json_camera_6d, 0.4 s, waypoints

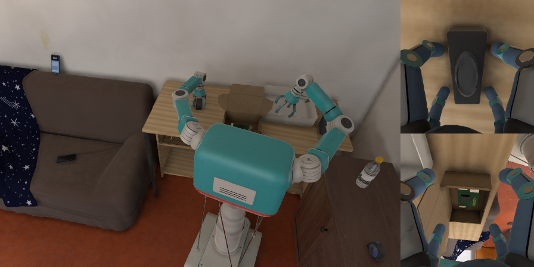R 481 -144 1520, -30 60 74, -77 30 -56, 100, tips 0 -57 123, 57 0 123, 0 56 123, -56 0 123. L -8 -219 1872, -3 72 69, 75 -44 49, 79, tips 0 46 123, 45 0 123, 0 -46 123, -45 0 123. Base. Camera 1155, 2 -72 -69
{"right": {"position": [0.481, -0.144, 1.520], "rotation": [0.560, 0.741, -0.370, -0.771, 0.303, -0.560], "gripper": 0.100, "thumb": [0.000, -0.057, 0.123], "index": [0.057, 0.000, 0.123], "middle": [0.000, 0.056, 0.123], "ring": [-0.056, 0.000, 0.123]}, "left": {"position": [-0.008, -0.219, 1.872], "rotation": [-0.656, -0.534, 0.533, 0.754, -0.439, 0.489], "gripper": 0.079, "thumb": [0.000, 0.046, 0.123], "index": [0.045, 0.000, 0.123], "middle": [0.000, -0.046, 0.123], "ring": [-0.045, 0.000, 0.123]}, "base": [0.000, 0.000, 0.000]}

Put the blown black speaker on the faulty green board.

{"right": {"position": [0.481, -0.144, 1.520], "rotation": [0.560, 0.741, -0.370, -0.771, 0.304, -0.560], "gripper": 0.100, "thumb": [0.000, -0.057, 0.123], "index": [0.057, 0.000, 0.123], "middle": [0.000, 0.057, 0.123], "ring": [-0.057, 0.000, 0.123]}, "left": {"position": [-0.007, -0.215, 1.874], "rotation": [-0.656, -0.535, 0.533, 0.755, -0.439, 0.487], "gripper": 0.054, "thumb": [0.000, 0.034, 0.123], "index": [0.031, 0.000, 0.123], "middle": [0.000, -0.031, 0.123], "ring": [-0.031, 0.000, 0.123]}, "base": [0.000, 0.000, 0.001]}
